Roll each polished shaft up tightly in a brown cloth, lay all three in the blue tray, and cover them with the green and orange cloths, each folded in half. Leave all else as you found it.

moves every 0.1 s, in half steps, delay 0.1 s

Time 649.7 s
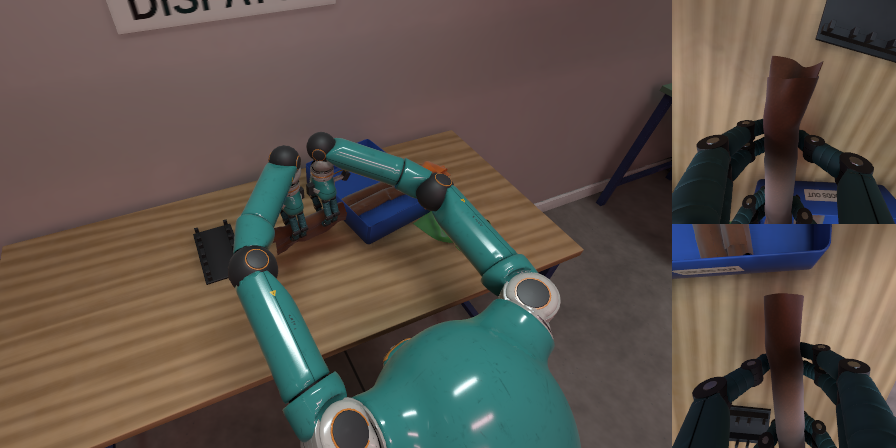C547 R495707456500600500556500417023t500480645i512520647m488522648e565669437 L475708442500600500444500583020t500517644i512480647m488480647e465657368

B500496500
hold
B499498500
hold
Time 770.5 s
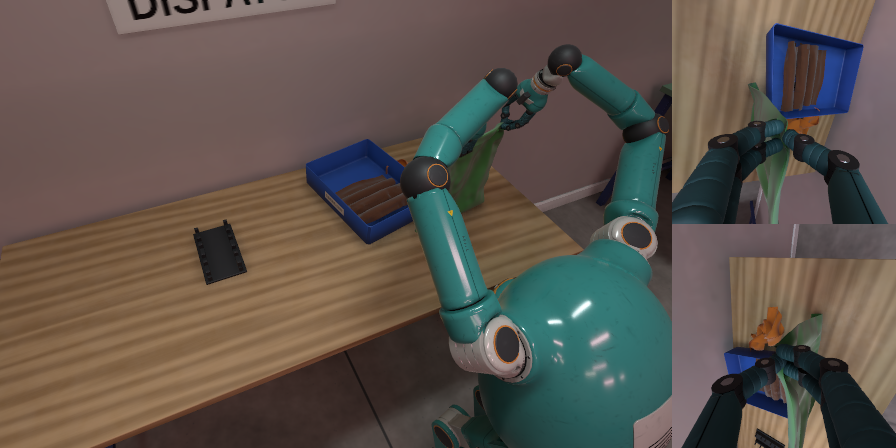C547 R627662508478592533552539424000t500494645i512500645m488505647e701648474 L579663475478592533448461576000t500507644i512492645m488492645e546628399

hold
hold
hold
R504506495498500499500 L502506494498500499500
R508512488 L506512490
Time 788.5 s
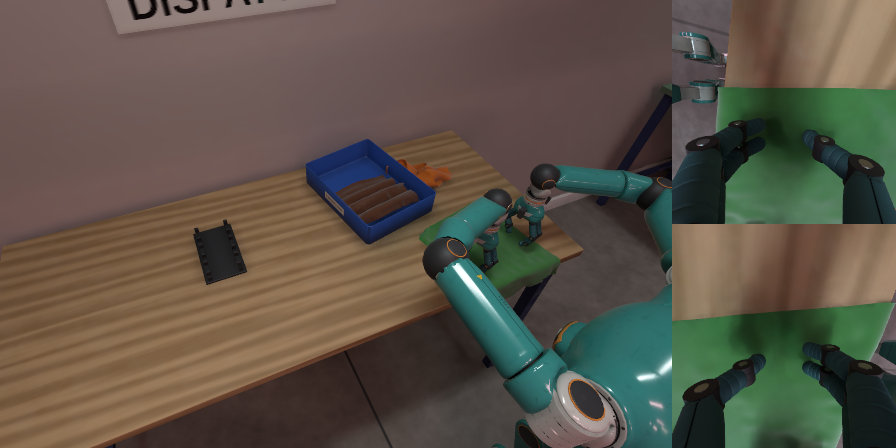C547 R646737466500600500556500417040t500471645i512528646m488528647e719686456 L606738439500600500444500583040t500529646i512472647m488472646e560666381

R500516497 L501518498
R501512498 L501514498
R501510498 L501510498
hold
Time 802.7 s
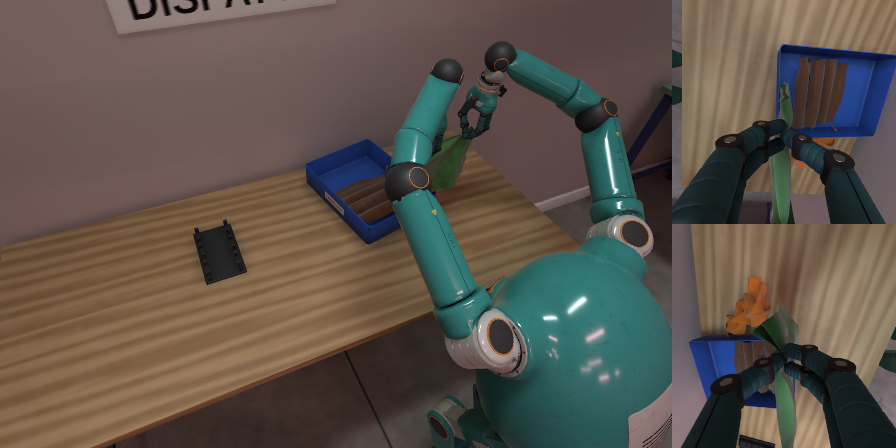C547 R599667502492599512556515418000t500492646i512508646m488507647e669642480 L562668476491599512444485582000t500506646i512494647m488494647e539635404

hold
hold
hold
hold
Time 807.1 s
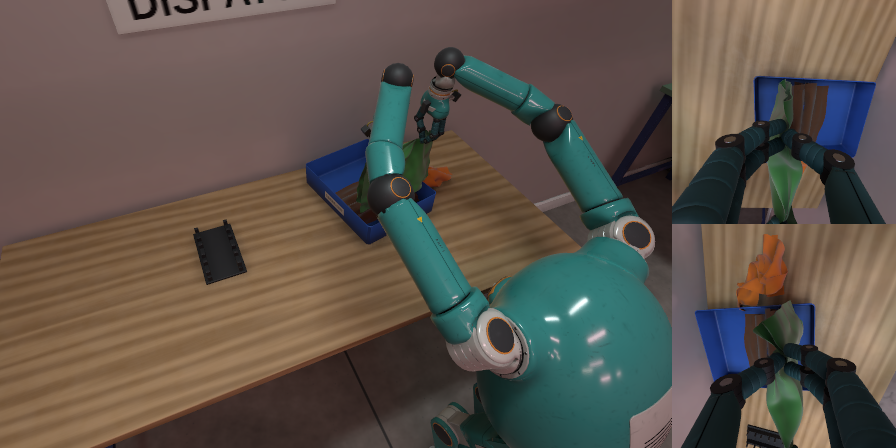C547 R568671501492599513555515418000t500493646i512508646m488507647e638642473 L534672479492599513444485582000t500506646i512494647m488494647e531640401

hold
hold
hold
hold
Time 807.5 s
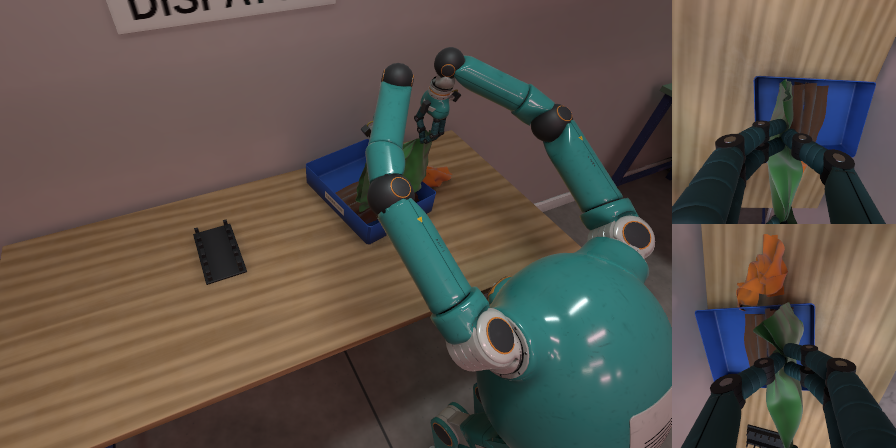C547 R568671501492599513555515418000t500492646i512508646m488507647e638642473 L534671479492599513444485582000t500506646i512494647m488494647e531640401

hold
hold
hold
hold
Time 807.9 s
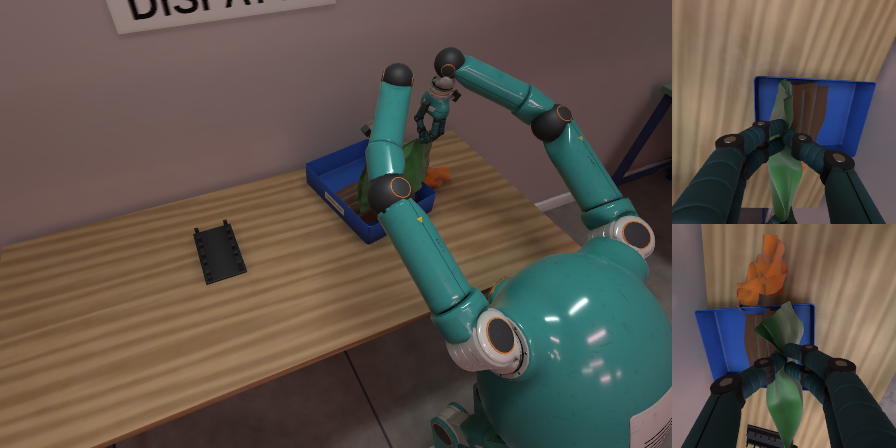C547 R568671501492599513555515418000t500492646i512508646m488507647e638642473 L534671479492599513444485582000t500506646i512494647m488494647e531640401

hold
hold
hold
hold
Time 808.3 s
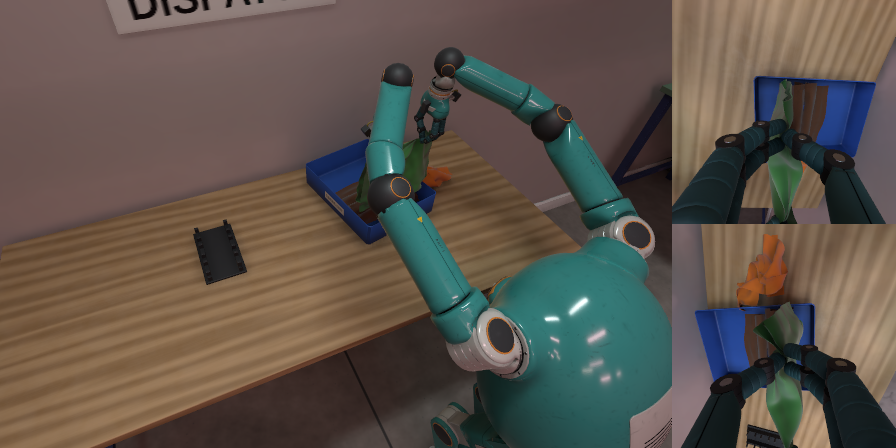C547 R568671501492599513555515418000t500492646i512508646m488507647e638642473 L534672479492599513444485582000t500506646i512494647m488494647e531640401

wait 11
R497500497
R494502498 L502502501
R491502495
R488502492 L503502503
R487502491 L503502503
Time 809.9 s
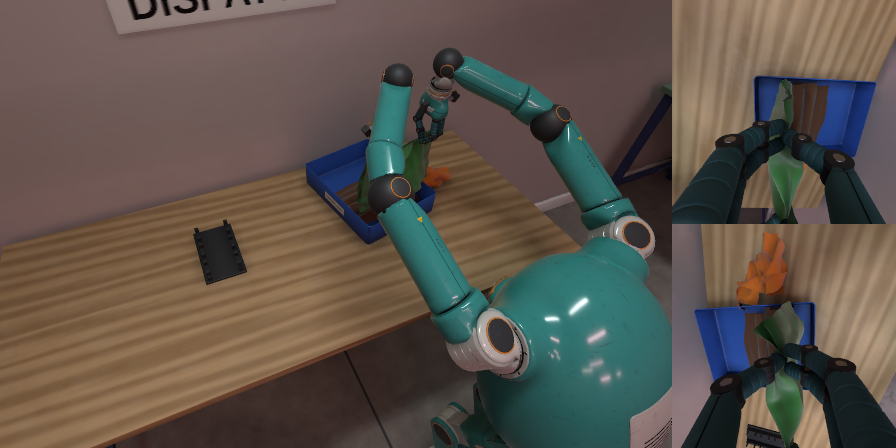C547 R566671501492599513555515418000t500493646i512508646m488507647e636642472 L534672479492599513444485582000t500506646i512494647m488494647e531640402

R487502491 L503502503
R488502492 L503502503
R488502492 L504502501
R490502494 L504502501
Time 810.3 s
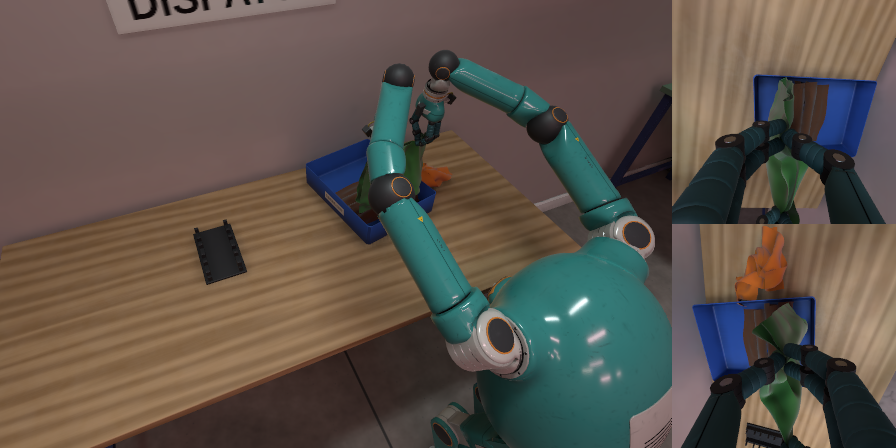C547 R564672499492599513555515418000t500493646i512508646m488507647e634643471 L535672479492599513444485582000t500506646i512494647m488494647e531640402

R493500496 L502502501
R497500497
hold
hold
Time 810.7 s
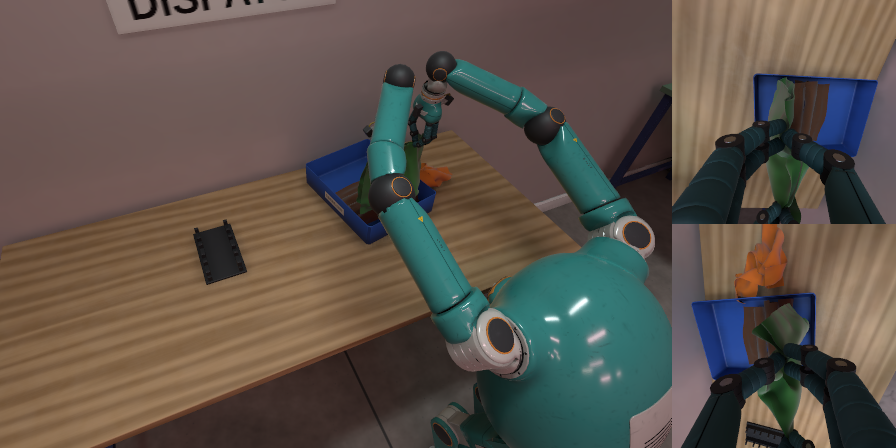C547 R562672498492599513555515418000t500492646i512508646m488507647e633643471 L535673480492599513444485582000t500506646i512494647m488494647e531640402

hold
hold
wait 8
R502502501 L503502503
R505502504 L505502504
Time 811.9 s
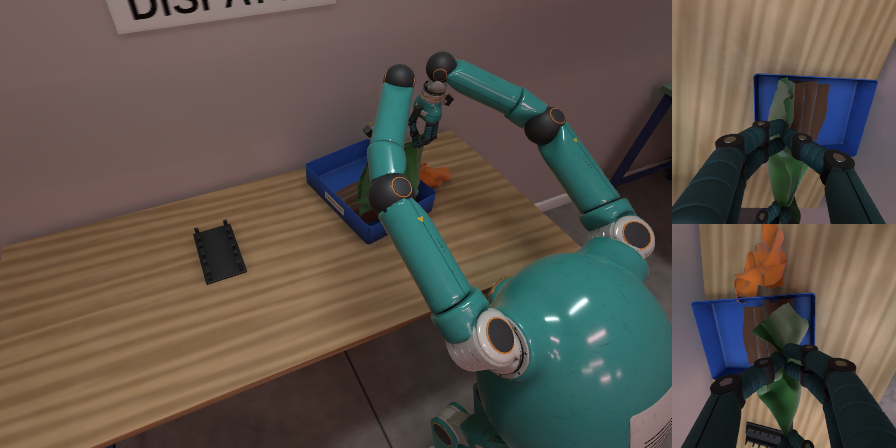C547 R562672498492599513555515418000t500492646i512508646m488507647e633643471 L536673480492599513444485582000t500506646i512494647m488494647e531640402

R506504505 L507504504
R509506505 L507506504
R506508502 L505510504
R503510503 L503512503
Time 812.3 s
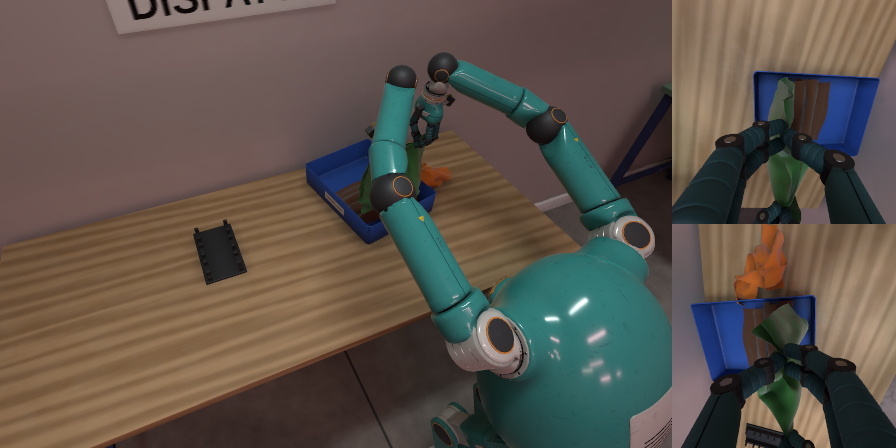C547 R564673499492599513555515418000t500492646i512508646m488507647e635643472 L537674480492599513444485582000t500506646i512494647m488494647e532641403

R500512500 L502514501
R501514498 L501516498
R501514498 L500518497
R501516498 L500518497
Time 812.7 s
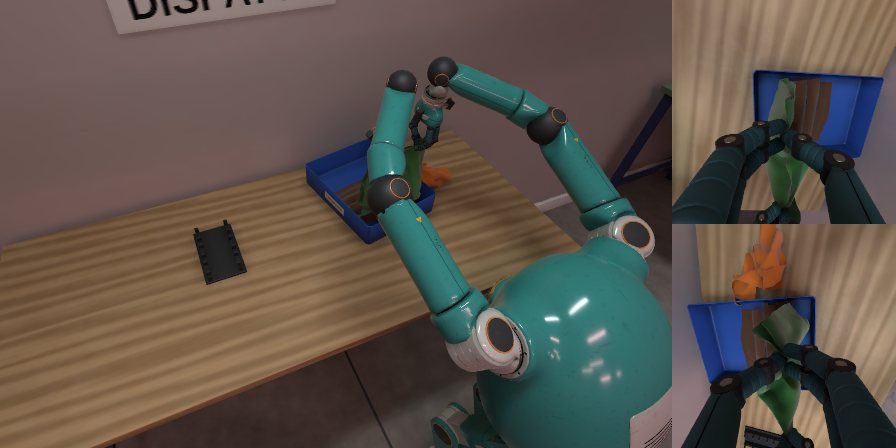C547 R564676499492599513555515418000t500492646i512508646m488507647e636645474 L537677480492599513444485582000t500506646i512494647m488494647e530642402

R501518498 L501516498
R501516498 L500514497
R503514500 L497514495
R503514500 L494514492
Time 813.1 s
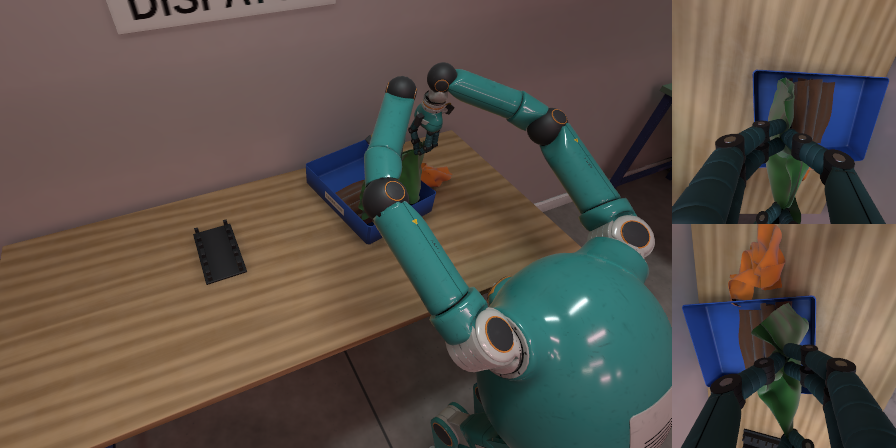C547 R564680499492599513555515418000t500492646i512508646m488507647e638646475 L537681480492599513445485582000t500506646i512494647m488494647e528643401

R506514500 L492512493
R507512501e512498505 L492510493
R507510501 L491508492
R507508501 L492506491
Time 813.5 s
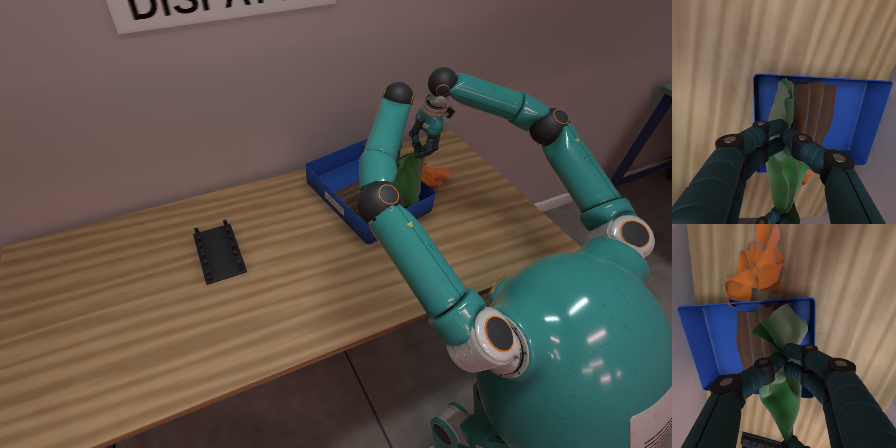C547 R566682499492599513555515418000t500492646i512508646m488507647e640647476 L535683478492599513445485582000t500506646i512494647m488494647e525644400

R506508502 L494506492
R503504503 L494504495
R502502501
hold
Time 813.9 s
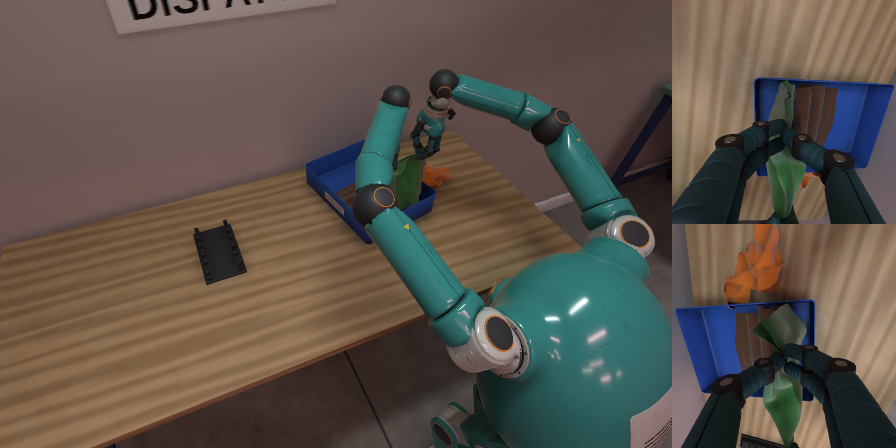C547 R566683499492599513555515418000t500493646i512508646m488507647e641647477 L534684477492599513444485582000t500506646i512494647m488494647e523644398

hold
hold
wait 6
R503504497 L501504498
R504506495 L503506497
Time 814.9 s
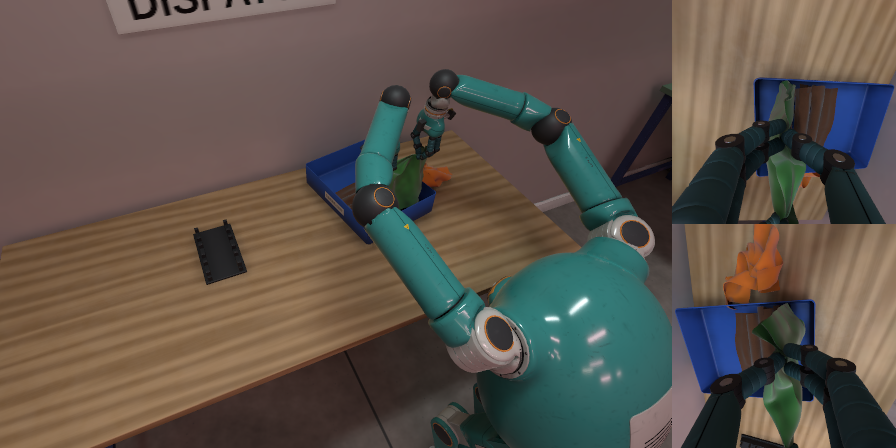C547 R566683499492599513555515418000t500493646i512508646m488507647e641647477 L534684477492599513445485582000t500506646i512494647m488494647e523645398

R504510495 L504510495
R504512495 L507512495
R504514495 L504514495
R504516495 L504516495
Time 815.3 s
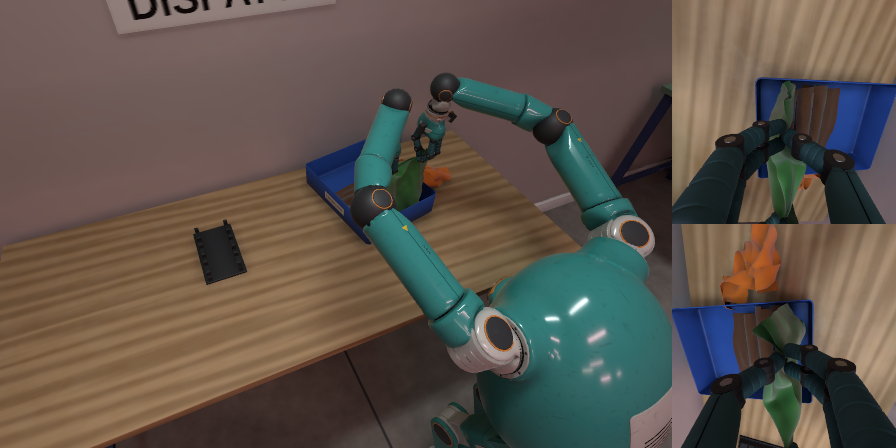C547 R567686498492599513555515418000t500493646i512508646m488507647e643648478 L535686476492599513445485582000t500506646i512494647m488494647e522645398

R503520497 L503518497
R501522498 L501520498
R499522502 L499524502
R497524503 L499526504
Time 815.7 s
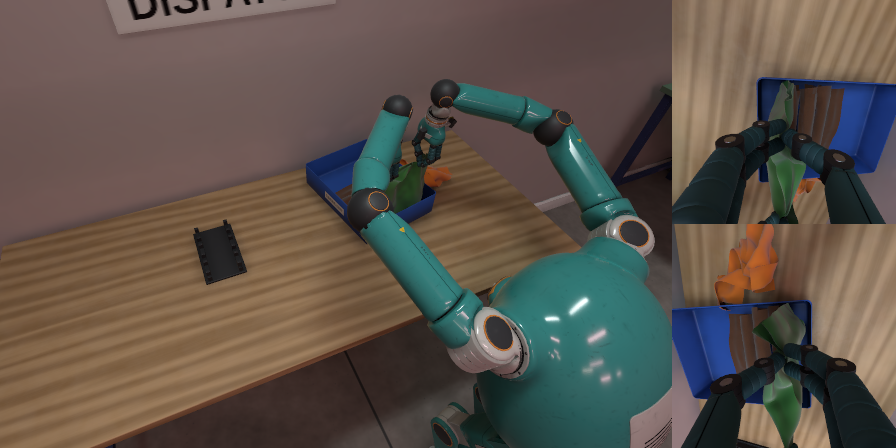C547 R568690498492599513555515418000t500493646i512508646m488507647e644651480 L536691476492599513445485582000t500506646i512494647m488494647e520647397

R497524503 L498522506
R498520506 L498518506
R494516510 L492516509502500501500
R490512515502498501500 L488514514503500503500
